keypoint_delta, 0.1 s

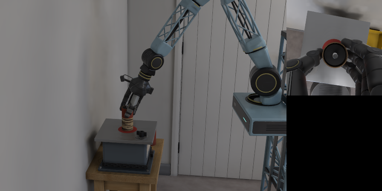R -66 680 1777, -41 91 1, 0 -1 100, 48, tips 0 -35 175, 30 24 178, 0 36 180, -30 24 179. Camera 952, 0 32 95, 100 -1 0

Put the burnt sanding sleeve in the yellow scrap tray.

R500491501500499515500499485t500510497i500499500m500492499r500497500
